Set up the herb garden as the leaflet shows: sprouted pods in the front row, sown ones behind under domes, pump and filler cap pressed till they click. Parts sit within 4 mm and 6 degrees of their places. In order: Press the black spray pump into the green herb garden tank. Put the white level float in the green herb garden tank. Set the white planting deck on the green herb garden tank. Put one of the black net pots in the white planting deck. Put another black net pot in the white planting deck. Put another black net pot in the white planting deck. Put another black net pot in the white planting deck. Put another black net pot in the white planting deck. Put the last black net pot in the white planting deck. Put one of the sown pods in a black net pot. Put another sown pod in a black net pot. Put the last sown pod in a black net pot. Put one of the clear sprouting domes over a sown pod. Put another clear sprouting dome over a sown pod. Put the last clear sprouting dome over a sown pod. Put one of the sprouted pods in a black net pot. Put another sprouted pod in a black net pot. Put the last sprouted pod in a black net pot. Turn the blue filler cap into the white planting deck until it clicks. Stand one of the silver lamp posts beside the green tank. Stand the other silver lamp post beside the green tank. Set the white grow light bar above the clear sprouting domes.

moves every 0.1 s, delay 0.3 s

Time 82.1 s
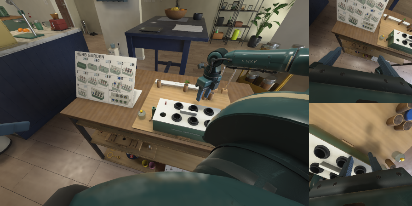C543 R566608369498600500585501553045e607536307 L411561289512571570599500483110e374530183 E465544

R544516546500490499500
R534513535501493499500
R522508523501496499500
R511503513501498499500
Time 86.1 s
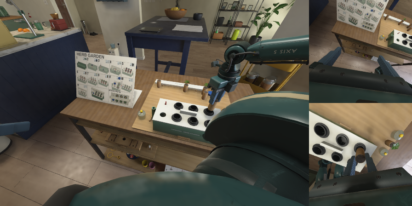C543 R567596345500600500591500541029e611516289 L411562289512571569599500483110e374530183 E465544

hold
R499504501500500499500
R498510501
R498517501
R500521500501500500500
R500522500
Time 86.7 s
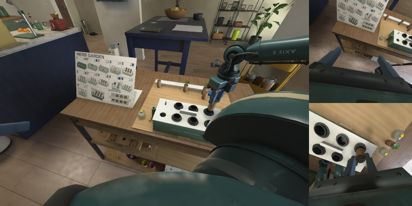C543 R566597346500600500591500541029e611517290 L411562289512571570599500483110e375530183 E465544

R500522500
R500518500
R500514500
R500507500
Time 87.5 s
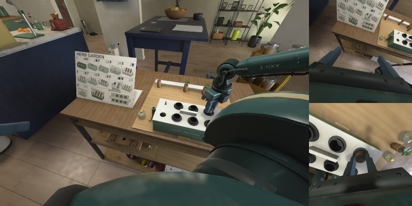C543 R566610346501600501591499541029e610520295 L411562289512571570599500483110e375530183 E465544

hold
hold
R500498500
R500491501e502501496
R502484505
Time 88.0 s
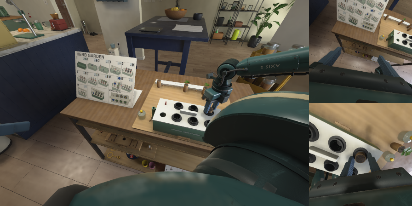C543 R566610346501600501591499541040e610520295 L411562289512571570599500483110e375530183 E465544

R507485522
R513492542
R517504554499500500500
R518514558499500500506
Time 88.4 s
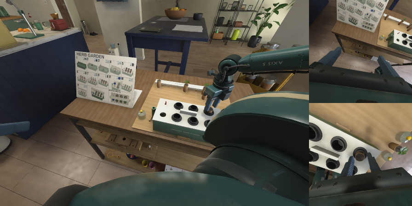C543 R568605349501600501591499541040e610521294 L411561289512571570599500483110e375530183 E465544

R518519558
R518520558
R518520556501499499500
R517520553
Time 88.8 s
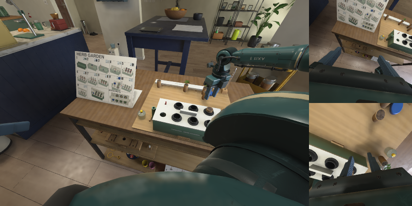C543 R575609372500600500591500540046e607536307 L411561289512571570599500483110e374530183 E465544

R512516540
R508510525
R505504513501500499500
R503502507
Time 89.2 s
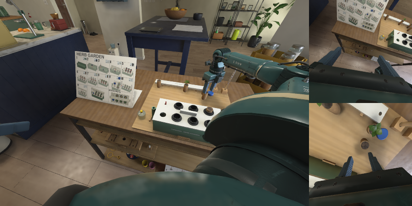C543 R581616392499600499591501541046e597555319 L411561289512571569599500483110e374530182 E465544

hold
hold
hold
hold
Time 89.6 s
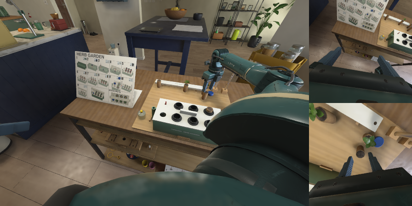C543 R582618396500600500591500541046e593558322 L411561289512571570599500483110e375530183 E465544

hold
R500503501
R500507500500501501500
R499512500
R499514500
R499512500501500500500
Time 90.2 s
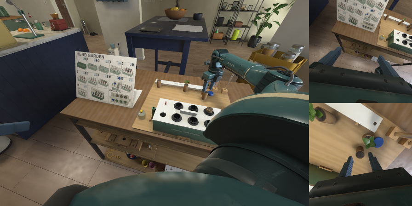C543 R582619396500600500591500541046e593559322 L411561289512571570599500483110e375530183 E465544

R500509500501500500478
R501505500
hold
hold
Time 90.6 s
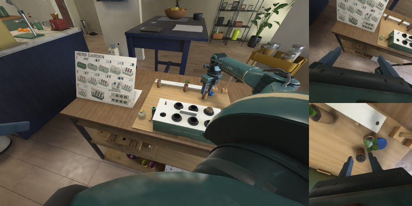C543 R582624396499600501592500540045e593560321 L411561289512571570599500483110e375530183 E465544

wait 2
R500498500
R499489498
R496479494
R486469481
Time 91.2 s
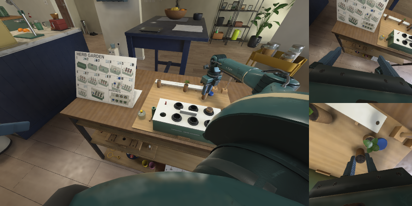C543 R582624396499600501592500540029e593560322 L411561289512571570599500483110e375530183 E465544

R475465466
R467468454
R463474449
R462478447498500500500
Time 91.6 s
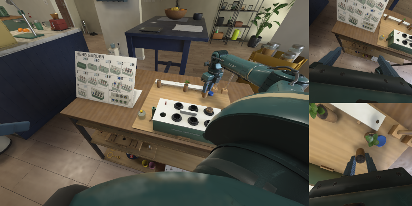C543 R578615391500600501592500540029e600551316 L411561289512571569599500483110e374530182 E465544

R462479447
R462479448e508483486
R464479450
R473484462
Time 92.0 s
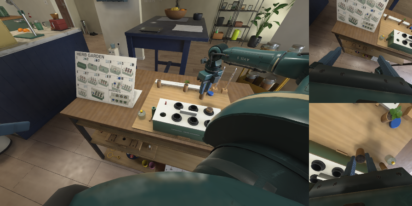C543 R563604371501600501591499540029e606537308 L411561289512571569599500483110e374530183 E465544

R482491475
R490495488
R495497494
hold
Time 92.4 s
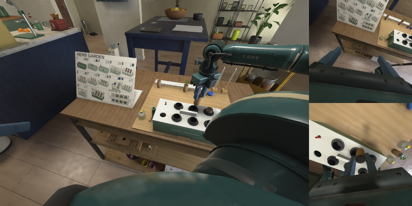C543 R551597353501600501591499541029e608534305 L411562289512571570599500483110e375530183 E465544

hold
hold
hold
hold
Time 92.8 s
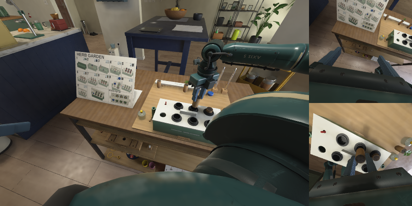C543 R549596350500600500591500540029e608534304 L411562289512571569599500483110e374530183 E465544

R499505501500499500500
R498511501
R499517501
R500521500500500501500
R500523500
R500523500
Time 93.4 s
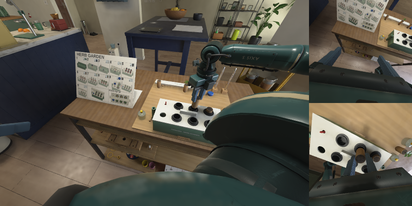C543 R548599351500600500591500541029e608535305 L411562289512571570599500483110e374530183 E465544

R500519500
R500514500
R500507500
hold
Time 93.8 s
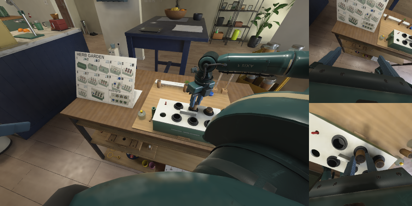C543 R548608351499600500591501541029e607536307 L411562289512571570599500483110e374530183 E465544

hold
R500501500500500500511
hold
hold
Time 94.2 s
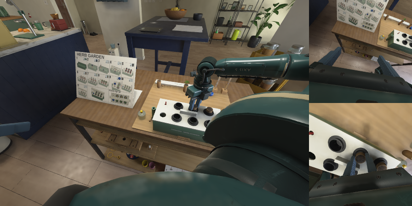C543 R548610351499600500591500541029e607536307 L411562289512571570599500483110e374530183 E465544

hold
R499495501
R499487502
R493485512
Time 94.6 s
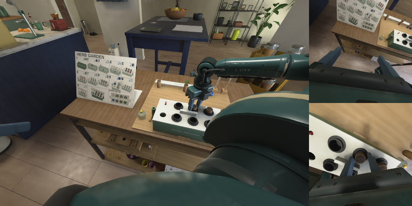C543 R548611351499600500591500541040e607536307 L411562289512571569599500483110e374530183 E465544

R482491530
R473501544
R469508550
R469511551500500499506
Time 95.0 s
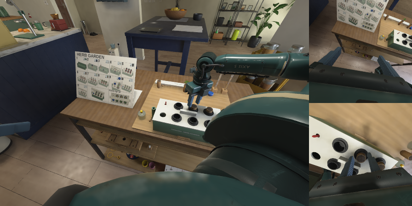C543 R545606357499600500591501541040e605542311 L411562289512571570599500483110e374530183 E465544

R469513551
R469514551
R469514551
R470513550
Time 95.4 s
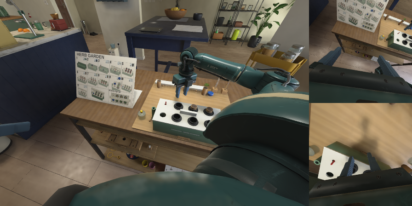C543 R532610377499600499591501541046e587563326 L411562289512571570599500483110e374530183 E465544

R470513551502500500500
R475511543
R483508530
R491504518
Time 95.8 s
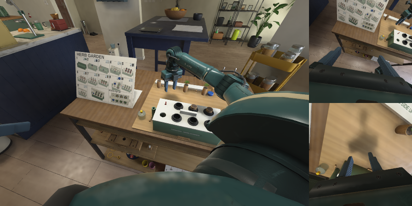C543 R520616397500600498591501541046e562568336 L411562289512571570599500483110e374530183 E465544

R497501509
hold
hold
hold
